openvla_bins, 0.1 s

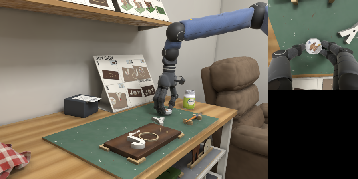R 152 89 1122, -5 98 19, -69 11 -71, 50, tips 0 -37 176, 15 35 178, -15 35 178. Base. Camera 345, 5 -98 -20

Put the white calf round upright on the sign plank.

127 122 123 128 121 127 58 128 128 128 128 128 128 128 128 128 128 128 128
